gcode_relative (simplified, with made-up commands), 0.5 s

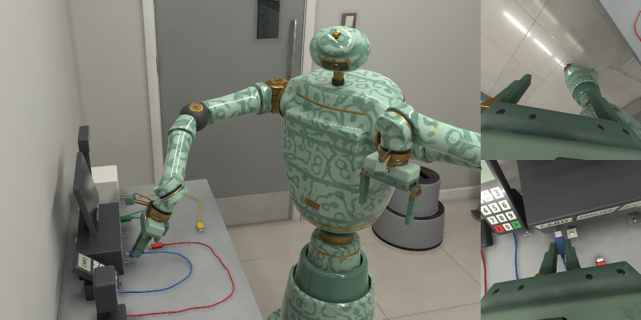R 679 -200 50, 43 -24 -87, -49 -87 0, 16. L 347 358 304, 0 0 -100, 0 -100 0, 110. Camera 1269 851 886, -62 -66 -42, -73 68 1

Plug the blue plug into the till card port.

T1 G91 G1 X11.6 Y-6.0 Z-0.4 A-0.4 B-0.2 C0.0 S0.0
